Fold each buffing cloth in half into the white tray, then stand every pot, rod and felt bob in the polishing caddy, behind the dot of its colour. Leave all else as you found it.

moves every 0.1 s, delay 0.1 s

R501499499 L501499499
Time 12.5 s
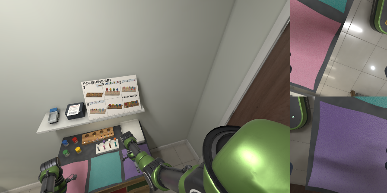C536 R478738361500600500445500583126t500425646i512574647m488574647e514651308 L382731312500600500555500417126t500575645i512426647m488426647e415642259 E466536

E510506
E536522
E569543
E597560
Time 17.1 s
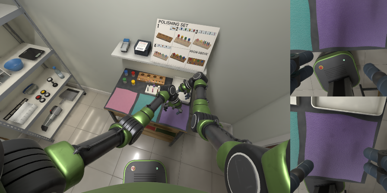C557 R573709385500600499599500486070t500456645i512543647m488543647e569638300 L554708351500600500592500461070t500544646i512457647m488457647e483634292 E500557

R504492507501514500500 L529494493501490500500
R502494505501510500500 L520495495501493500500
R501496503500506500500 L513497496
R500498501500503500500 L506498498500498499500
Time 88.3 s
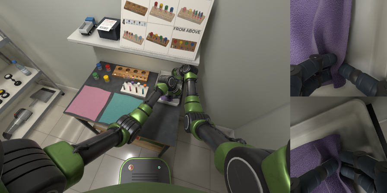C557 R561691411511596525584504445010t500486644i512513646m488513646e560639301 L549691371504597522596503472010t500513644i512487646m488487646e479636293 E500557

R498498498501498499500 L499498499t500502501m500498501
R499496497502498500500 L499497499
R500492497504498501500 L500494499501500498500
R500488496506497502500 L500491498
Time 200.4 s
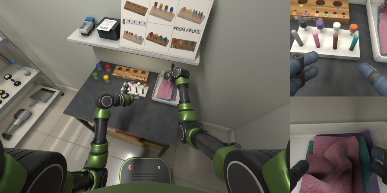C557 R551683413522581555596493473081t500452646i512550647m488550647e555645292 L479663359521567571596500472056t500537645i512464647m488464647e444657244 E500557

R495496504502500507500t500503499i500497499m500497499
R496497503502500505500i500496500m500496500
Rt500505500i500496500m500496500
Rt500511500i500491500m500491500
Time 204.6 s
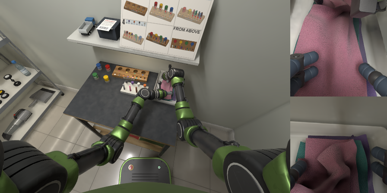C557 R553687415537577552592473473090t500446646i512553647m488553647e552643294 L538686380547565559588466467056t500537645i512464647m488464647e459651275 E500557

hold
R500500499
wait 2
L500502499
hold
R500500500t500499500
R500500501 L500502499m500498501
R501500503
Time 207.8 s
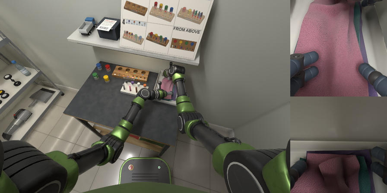C557 R555688422537577552593473473090t500446645i512553647m488553647e553638302 L539687381547565560588466467055t500537645i512464647m488464647e459651275 E500557

Lm500495501
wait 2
R499496499 L499498499
R499492499501500501500 L499494498500499500500
R498485497503500503500 L498486498500499501500
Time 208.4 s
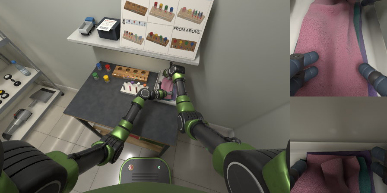C557 R555687422537577552593473473090t500446645i512553647m488553647e553638301 L538686380547565560588466467056t500537645i512464647m488463647e459651275 E500557

R497480493505499506500 L496477497501499502500m500496500
R496477484508499509500 L492470495501498503500m500501499
R494477476510499511500 L487468492502498504500m500503499
R493480467510499511500 L479468488503497505500m500504499
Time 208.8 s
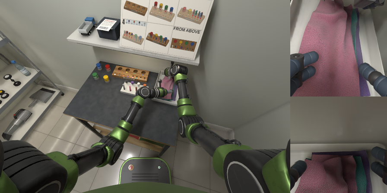C557 R554680418530575559595484473090t500446645i512553647m488553647e554643294 L536678379543566561590470469057t500537645i512464647m488461647e458652273 E500557

R491483461510499510500 L472470486504497505500
R492486458509498507500 L464473483504497506500
R494487457508497505500 L459476482504497506500
R498488458507496503500 L456480482503497506500
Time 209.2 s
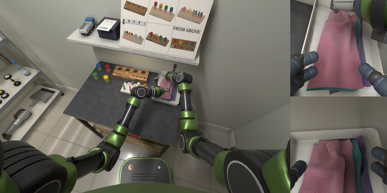C557 R551675405521571567596496474090t500446645i512553647m488553647e555651278 L525668374537566565593477471056t500537645i512464647m488464646e453654266 E500557

R501490457507495501500t500502500i500497500m500497500 L456485484503497506500
R503491457507494500500t500506500i500496500m500496500 L457489486503497505500
R504491456507493500500t500503500i500497500m500498500 L458492488503497505500
R504491456506493500500t500505500i500496500m500497500 L458494490502497505500
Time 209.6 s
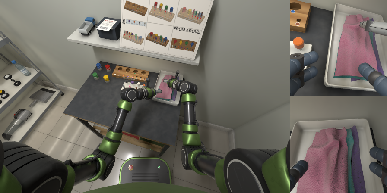C557 R552671391515565574598500480083t500450645i512550647m488550647e556656262 L510664369531566569595484473056t500537645i512464647m488464646e449656258 E500557

R505492456506493500500t500512500i500490500m500490500 L458495491502497505500
R504492457505494500500t500502500i500499500m500499500 L457496492502498504500
R504493457505495500500t500510500i500492500m500492500 L457496492502498504500
R503493457505496500500t500499500i500498500m500498500 L456496493502497504500
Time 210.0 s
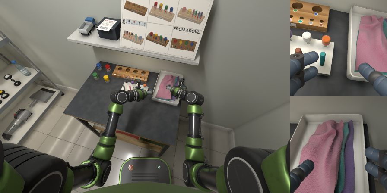C557 R553669376509560579599501488071t500457646i512545647m488545647e555657247 L495662367526565571596489475056t500537645i512464647m488464646e446657252 E500557

R504493457505496499500t500501500i500497500m500497500 L455496494502497504500
R504493457505496499500t500499500i500498500m500498500 L454497495501497504500
R504493457505496500500t500503500i500496500m500496500 L454497496501498504500
R504493457504496500500t500504500i500497500m500497500 L453497496501497504500
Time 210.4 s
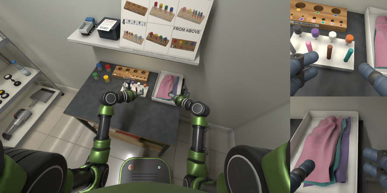C557 R554666362506556583600501493065t500458646i512541647m488541647e552656232 L479661366520565573597494478056t500537645i512464647m488464646e445657248 E500557

R505493457504496500500t500512498i500492499m500492499 L452497497502497503500
R504494462503496499500t500501500i500499500m500499500 L452498498502497503500
R503497474t500510499i500491499m500491499 L455498499501498503500
R501499487501499500500t500498501i500499500m500499500 L469499500
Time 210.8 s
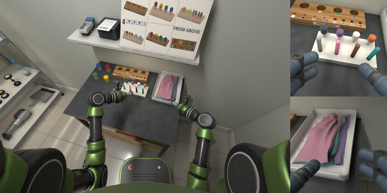C557 R556664350502553585600501497055t500465645i512536646m488537647e548654222 L465661365517564575598497481056t500537645i512464647m488464646e444657247 E500557

R501500496 L484499500
L495500500
hold
Ri500501500
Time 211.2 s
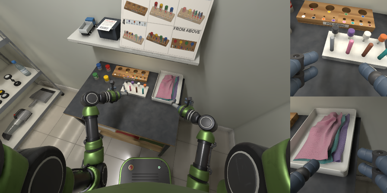C557 R556664348502552585600501497054t500464646i512535646m488535646e546653219 L459661365515565575598499481056t500537645i512464647m488464646e444657248 E500557

hold
B501504499
B505514494
B511528488
B516541483
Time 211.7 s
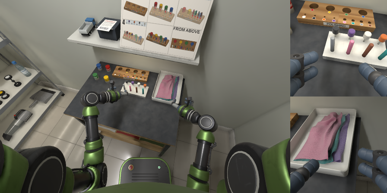C557 R555664348502552585600501497054t500464646i512535646m488535646e542653221 L458660366515565575598499481056t500537645i512464647m488464646e440657250 E500557

B519550479
B521554477
B521553478
B519547480
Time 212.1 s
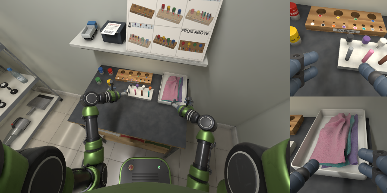C557 R556664348502552585600501497054t500464646i512535646m488535646e547653219 L459661365515565575598499481056t500537645i512464647m488464646e445657248 E500557

B515538483
B510525489
B504511495
hold
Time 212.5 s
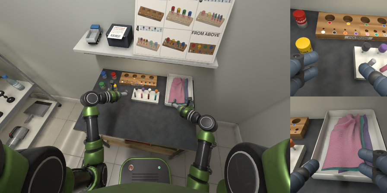C557 R557664347502552585600500497054t500464646i512535646m488535646e548653219 L460661365515565575598498481056t500537645i512464647m488464646e446657247 E500557

B500500500
B501502499
B501503499
B501504498
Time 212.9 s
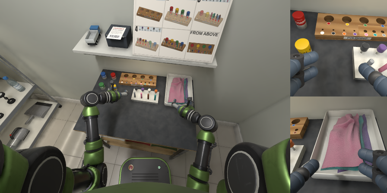C557 R555664348502552585600501497054t500464646i512535646m488535646e545653220 L459660365515565575598499481056t500537645i512464647m488464646e443657248 E500557

B502506498
B502507498
B502506498
B503506497
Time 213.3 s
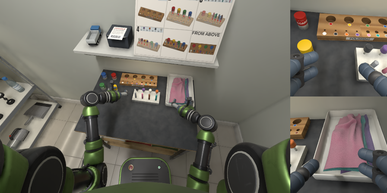C557 R556664348502552585600501497054t500464646i512535646m488535646e546653219 L459661365515565575598499481056t500537645i512464647m488464646e444657248 E500557

B503507496
B503508496
B503509497
B504509497
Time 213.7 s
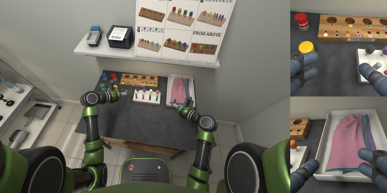C557 R556664348502552585600501497054t500464646i512535646m488535646e546653220 L459661365515565575598499481056t500537645i512464647m488464646e444657248 E500557

B504510496
B503510495
B503510496
B504510496
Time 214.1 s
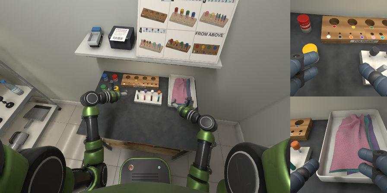C557 R556664348502552585600501497054t500464646i512535646m488535646e546653219 L459661365515565575598499481056t500537645i512464647m488464646e444657248 E500557

B504510496
B504510495
B504510496
B504510496
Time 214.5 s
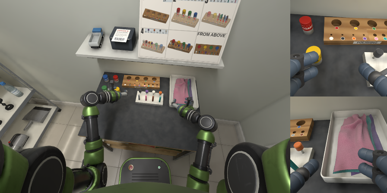C557 R556664348502552585600501497054t500464646i512535646m488535646e546653220 L459661365515565575598499481056t500537645i512464647m488464646e444657248 E500557

B503510496
B503510496
B503509496
B504508496
